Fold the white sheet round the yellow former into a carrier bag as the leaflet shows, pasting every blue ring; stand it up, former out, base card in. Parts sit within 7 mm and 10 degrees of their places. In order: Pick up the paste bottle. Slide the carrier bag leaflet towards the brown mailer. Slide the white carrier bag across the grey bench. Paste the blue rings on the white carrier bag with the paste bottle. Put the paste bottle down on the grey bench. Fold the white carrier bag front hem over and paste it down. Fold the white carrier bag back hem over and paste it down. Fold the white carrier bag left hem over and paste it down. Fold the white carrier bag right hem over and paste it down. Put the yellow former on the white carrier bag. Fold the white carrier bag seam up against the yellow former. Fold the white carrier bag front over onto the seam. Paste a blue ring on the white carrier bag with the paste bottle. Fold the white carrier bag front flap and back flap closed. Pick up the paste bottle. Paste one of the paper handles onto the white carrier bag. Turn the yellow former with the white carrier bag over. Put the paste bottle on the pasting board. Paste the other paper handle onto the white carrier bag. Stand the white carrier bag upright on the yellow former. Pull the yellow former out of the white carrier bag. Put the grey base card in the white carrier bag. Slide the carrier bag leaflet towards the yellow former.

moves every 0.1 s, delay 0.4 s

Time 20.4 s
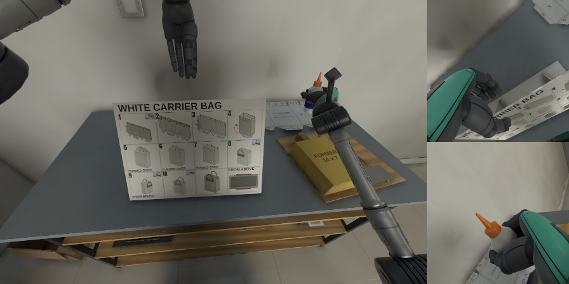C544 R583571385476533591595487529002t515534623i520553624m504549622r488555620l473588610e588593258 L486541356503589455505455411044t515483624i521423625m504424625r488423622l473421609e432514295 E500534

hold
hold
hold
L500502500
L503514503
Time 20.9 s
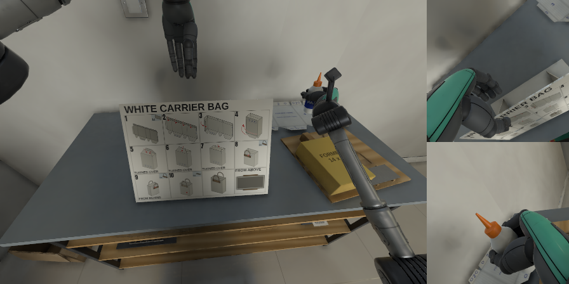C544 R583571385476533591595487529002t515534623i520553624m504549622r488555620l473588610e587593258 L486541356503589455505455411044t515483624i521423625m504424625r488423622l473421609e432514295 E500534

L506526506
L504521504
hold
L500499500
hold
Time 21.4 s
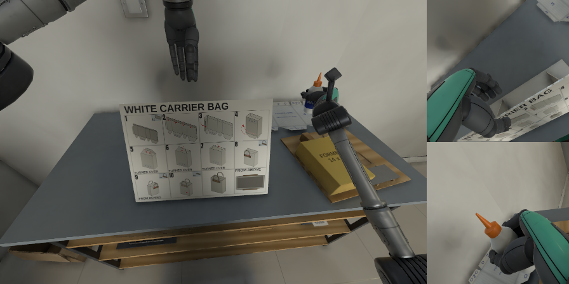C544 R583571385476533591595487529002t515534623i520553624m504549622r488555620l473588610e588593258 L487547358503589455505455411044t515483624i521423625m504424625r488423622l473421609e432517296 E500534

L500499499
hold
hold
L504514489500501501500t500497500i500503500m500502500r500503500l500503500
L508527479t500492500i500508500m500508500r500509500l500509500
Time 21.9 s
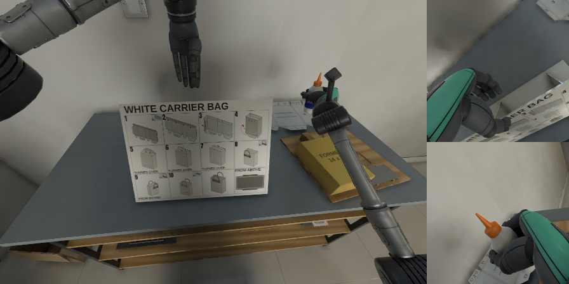C544 R583571385476533591595487529002t515534623i520553624m504549622r488555620l473588610e587593258 L488549358503589455505455411044t515483624i521423625m504424625r488423622l473421609e432518297 E500534

L506529479t500498500i500501500m500501500r500506500l500505500
L502521485t501491498i500504499m500502499r500505500l500505500
L500512492t500497500i500504500m500504500r500503500l500503500
Lt500497500m500504500r500504500l500504500
Lt500499501i500504501m500504501
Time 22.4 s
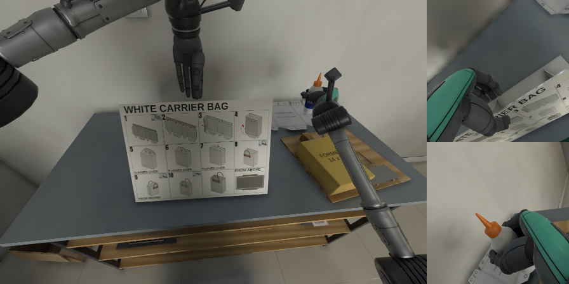C544 R583571385476533591595487529002t515534623i520553624m504549622r488555620l473588610e588593258 L490557352502589455505455411035t515478624i521429625m504428625r488430622l472428609e427522296 E500534

Lt500497500i500505500m500504500r500504500l500504500
Lt500497500i500506500m500505500r500505500l500505500
Lt500496500i500506500m500505500r500505500l500505500
Li500506500m500505500r500505500l500505500
Lt500496500i500506500m500505500r500505500l500505500
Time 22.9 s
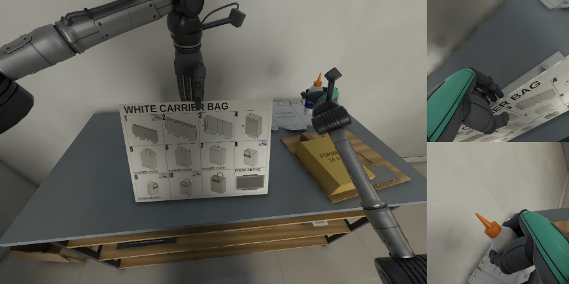C544 R583571385476533591595487529002t515534623i520553624m504549622r488555620l473588610e587593258 L490560350502589455505455411025t515473624i521434626m504433625r488435622l472433609e425524296 E500534

Lt499496500i500506500m500505500r500505500l500505500
Lt499496500i500506500m500505500r500505500l500505500
Lt500496500i500506499m500505500r500505500l500505500
Lt500496500i500501499m500505500r500505500l501505500
Lt500496500i500500499m500505500
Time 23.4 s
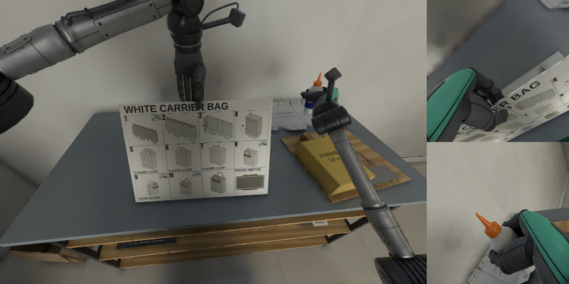C544 R583571385476533591595487529002t515534623i520553624m504549622r488555620l473588610e588593258 L490560350502589455505455411009t515467624i521444626m504442625r488444622l472442609e425524296 E500534

Lt500495500r500501500
Lt501495498i500503499m500501499r500502499l500503500
Lt501487495i499508498m500503498r500504498
Lt502480492i499511496m500505497r501505498
Lt502480492m500505497
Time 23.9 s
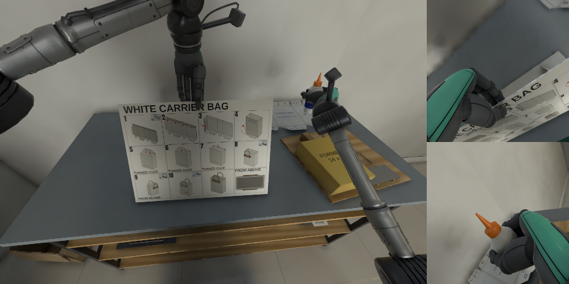C544 R583571385476533591595487529002t515534623i520553624m504549622r488555620l473588610e588593258 L490560350502589455505455411000t515462625i521447625m504447626r487447622l473448609e425524296 E500534

Lt503479492i499511496m501506497l501502499
hold
hold
L500496499e500494499
L497493499500499500500
L485493499500496500500i500511495l499500500
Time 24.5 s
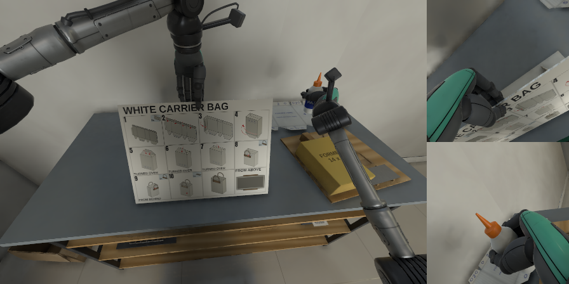C544 R583571385476533591595487529002t515534623i520553624m504549622r488555620l473588610e588593257 L490561350502589455505455411000t515461624i520449625m504448625r488448622l473450609e425524296 E500534

Rt503512497i500492498r499498499 L471496498500493500500
L463499498500492500500
L462499498499493500500
Rr500499500 L462499497499493501500
L463499497500492501500
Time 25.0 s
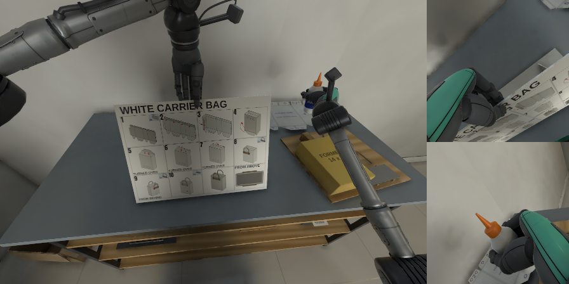C544 R583571385476533591595487529003t515534623i520554624m504549622r488554620l473588610e587593257 L484559349505589455509455411000t516461624i521448625m505448625r488449622l472450609e420522294 E500534

L463499497500492500500e476501487
L463498498500492500500e477498485
L463499498500493500500
L463499497499493500500
L463499497499492501500t501480492i498512495m500505498l501500500
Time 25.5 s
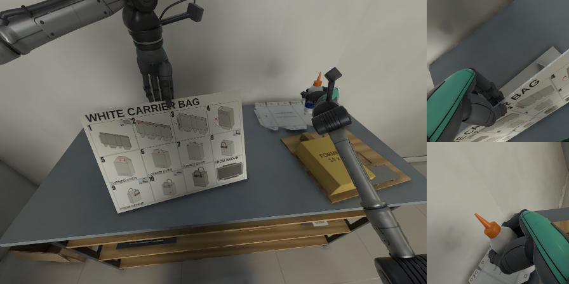C544 R583571385476533591595487529003t515534623i521555625m504549622r487555620l472588610e588593257 L464559348511589456522455414000t516461624i522448625m505448625r488450622l472450609e406524288 E500534

L463498497500492501500
L464499497500493501500
Rt501511497 L464499497500493500500
L463499497500492500500
L463499497500492500500e487498486
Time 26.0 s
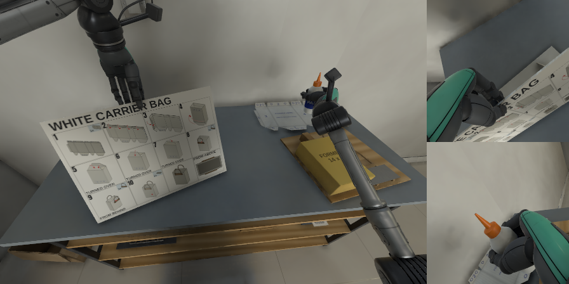C544 R583571385476533591595487529003t515534623i521555625m504549622r487555620l472588610e588593257 L445559348517589458534455418000t516461624i520448625m505448625r488450622l473450609e395525280 E500534

L463499497499493501500
L463498498500493501500
L464498498500492500500
L464499497500492500500
L463499497500492500500i500513494r500501500
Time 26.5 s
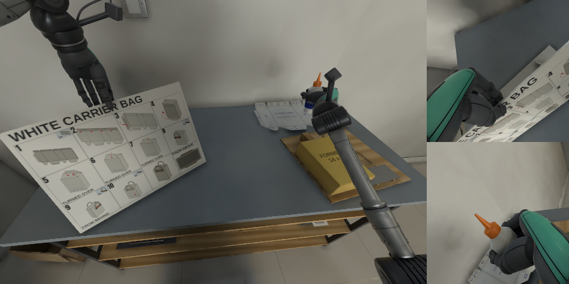C544 R583571385476533591595487529003t514534623i521554625m504549622r487555621l472588610e588593257 L426559346523589460545454423000t516461624i520448626m505449625r488450621l473450609e388526273 E500534

L463499497500492501500
L463499497500493501500
L464499497500493500500
L464499497500492500500
L464499497500492500500
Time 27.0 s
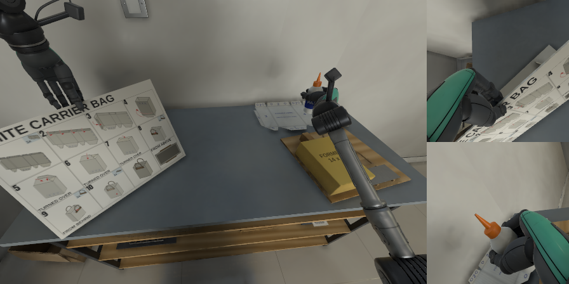C544 R583571385476533591595487529003t514534623i521554625m504549622r487555621l472588610e588593257 L408559346528589464555454430000t516461624i521448625m505449625r488450622l473450609e383527266 E500534

L463498497500493501500t500480492i498513495r500502499e497497494
L464498497500493501500e498497496
L464498497500492500500e499498498
L464500497500492500500e499498497
L463499497500492500500e501499500
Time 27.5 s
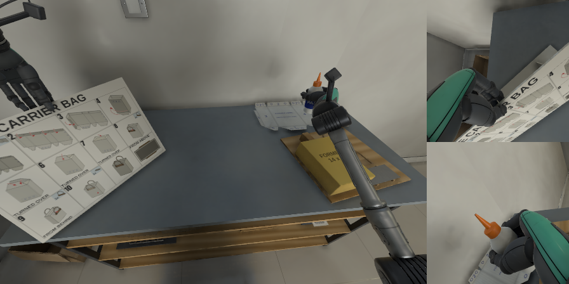C544 R583571385476533591595487529003t514534623i521554625m504549622r487555621l472588610e588593257 L389559345533589468564454439000t516461624i522448625m505449625r488450622l473450609e381528263 E500534

L466499497500493501500e501499502
L479502498
Rt503511497i500490496 L493506499
L500504500500500500500
L501503499t499485494i498510496m500503498r500501500
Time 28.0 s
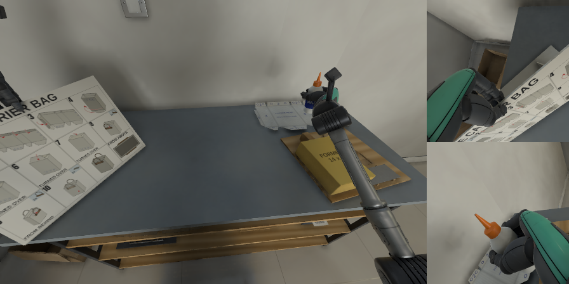C544 R583571385476533591595487529003t514534623i521554625m504549622r487555621l472588610e588593257 L370559344537589473572454449000t516461624i522448626m505449625r487450622l473450609e381527262 E500534

Ri499493497 Lt500495499i499503499m500501500r500501500
Lt500501500i500499500m500499500r500500499l500499500
Lt500501500i500499500m500499500r500499499l500498500
Lt500501500i501498500m500498500r500498500l500497500
Lt500502500i500498500m500497500r500497500l500497500
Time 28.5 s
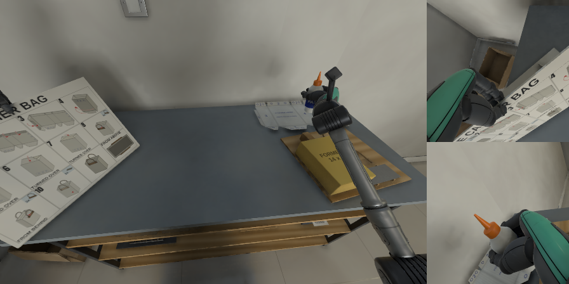C544 R583570385476533591595487529002t515534623i522553624m504549622r487555621l472588610e588593257 L366560344537589474574455450000t516462624i522448626m505448625r487450622l473450609e380527262 E500534

Lt500505500i500493500m500493500r500493500l499494500
Lt500510500i499488500m500488500r501489500l499486500
Lt499509500i499489500m500489500r501491500l500486500
Lt499505500r500490500l500490500
Ll500495500
Lm499499500
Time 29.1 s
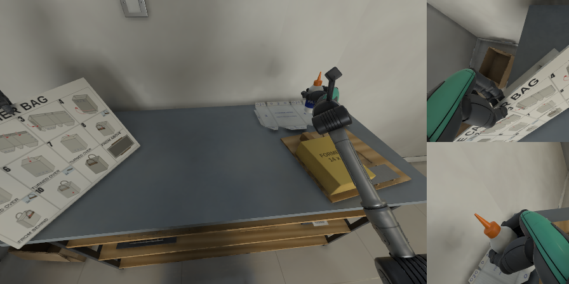C544 R583570385476533591595487529002t515534623i521553623m504549622r487555621l472588610e588593258 L366560343537589474574455450010t516467625i522442626m505442625r487444621l473444609e380527262 E500534

hold
hold
L499497500
L495488503
Rt501510497i499493498r500497499 L490478507
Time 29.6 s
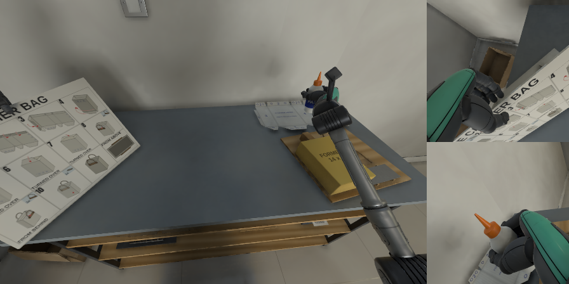C544 R583570385476533591595487529002t515534623i521553623m504549622r487555621l472588610e588593257 L366560343537589474574455450026t515474625i521433626m504433625r487432621l473430609e380527262 E500534

L488472509
L487470510
L488474508
L490478507
L492481505
L495487502
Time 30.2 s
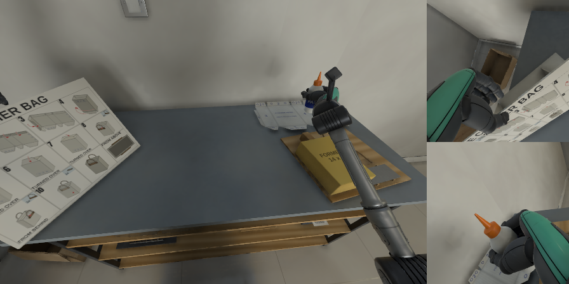C544 R583570385476533591595487529002t515534622i521554624m504549622r487554620l472588610e588593258 L361549347537589474574454450026t515474625i521433626m504433625r487432621l473430609e387521271 E500534

hold
hold
hold
hold
hold
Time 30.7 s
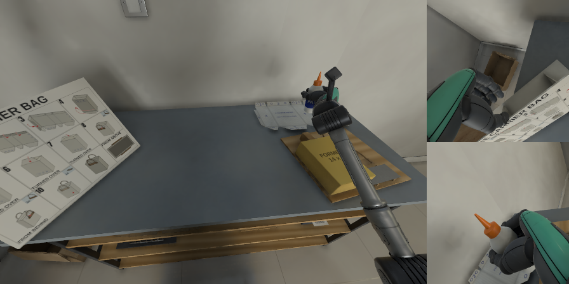C544 R583570385476533591595487529002t515534622i521554624m504549622r487554620l472588610e587593257 L358541349537589474574454450026t515474625i521433626m504433625r487432621l473430609e401513281 E500534

B501496497
B504488492
B507478486
B510468480
B513458474
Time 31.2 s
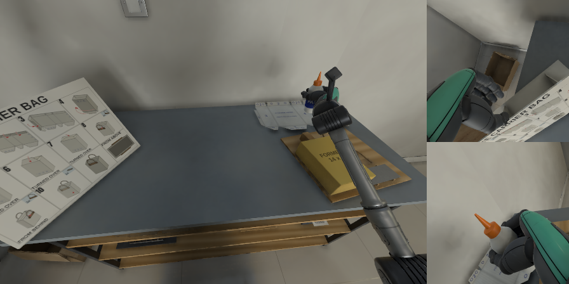C544 R583570385476533591595487529002t515534622i521554624m504549622r487554620l472588610e588593257 L358542349537589474574455450026t515474625i521433626m504433625r487432621l473430609e401513282 E500534

B516450469
B517444465
L502498500 B518439462
B519436460
B519434459
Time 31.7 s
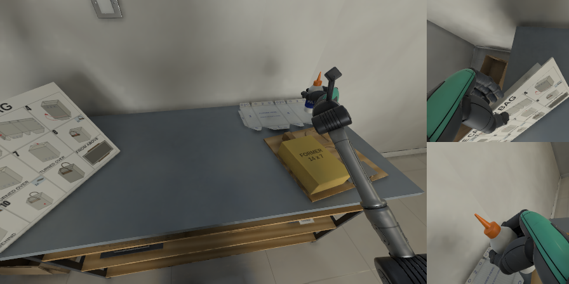C544 R583570385477533591595487529002t515534622i521554624m504549622r487554620l472588610e592593258 L358542349537589474574455450026t515474625i521433626m504433625r487432621l473430609e405513284 E500534

B519434459
B519436460
B518439462
B516445465
B514452470
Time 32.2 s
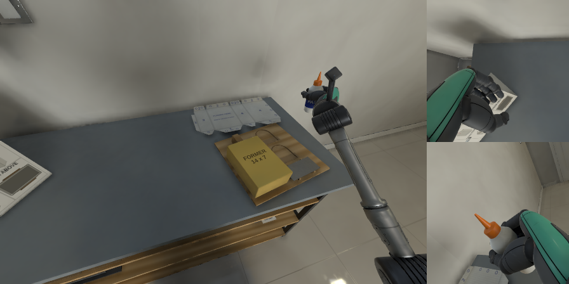C545 R583570385476534591595487529002t515534622i521554624m504549622r487554620l472588610e592593257 L358542349537589474574455450026t515474625i521433626m504433625r487432621l473430609e406513284 E500534

B512460475
B510469481
B507479486
B504489493
hold
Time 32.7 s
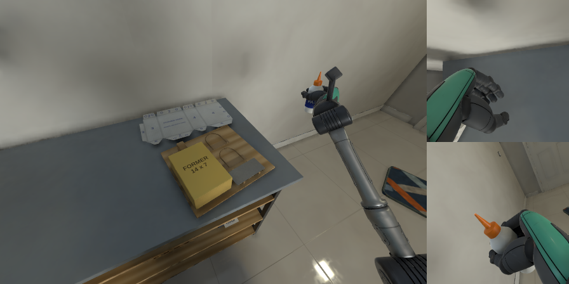C545 R583571385476533591595487529002t515534622i521554624m504549622r487554620l472588610e589593257 L358541349537589474574455450026t515474625i521433626m504433625r487432621l473430609e403513283 E500534

hold
hold
hold
hold
hold
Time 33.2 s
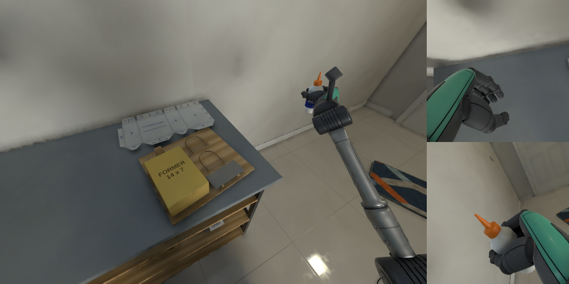C544 R583570385476533591595487529002t515534622i521554624m504549622r487554620l472588610e587593257 L358541349537589474574455450026t515474625i521433626m504433625r487432621l473430609e401513281 E500534

hold
L505506504501502501500r500501500
L513512509502504501500t500505500i500495500m500495500r500495500l500495500
Rt501510498i499491497r501497499 L515515510503505501500t500511500i500489500m500489500r500489500l500489500
L516514511503506501500t500515500i500485500m500485500r500487500l500486500
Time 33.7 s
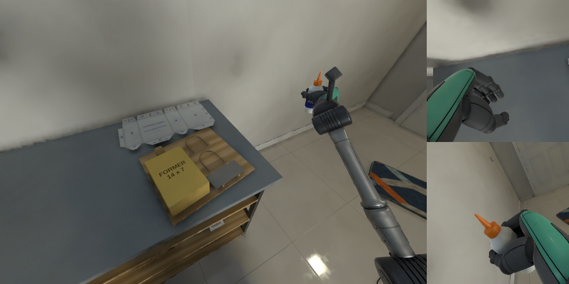C544 R583570385476533591595487529002t515534622i521554624m504549622r487554620l472588610e588593257 L358541349537589474574455450026t515474625i521433626m504433625r487432621l473430609e401513282 E500534

L518514512503506502500t500517500i499483500m500483500r500485500l500484499
L525521518505509503500t500518500i499483500m500483500r500483500l500485498
L533531524507512503500t500518499i500483499m500483499r500481500l500486496
L539537528507513503500t500517498i500485498m500483499r500483500l500488494
L540537529507513504500i500490498r500491500l500491496
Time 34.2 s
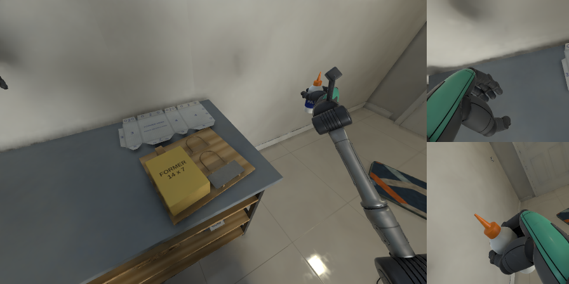C544 R583570385476533591595487529003t514533623i521553624m504549622r488554620l472588610e588593258 L364548354532591474570459442052t515486625i521420626m504419626r487420622l472417609e391521275 E500534

L541537529508514504500i500494499r500494500
L541537529508514504500e505513507
L540537529508514504500e508511509
L540536529508514504500
L540537529508514504500
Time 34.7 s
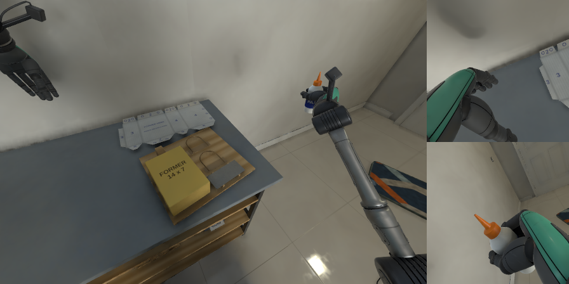C544 R583570385476534591595487529004t514533623i521553624m504549622r488554620l472588610e588593257 L383565368521596479558471424096t515511623i521396624m504395625r487396622l473397603e390530275 E500534

L540537529508514504500
L539537529508514504500l500501501
L539537529508514504500
L540538529508514505500l499500500
L538536527508513505500l500499500
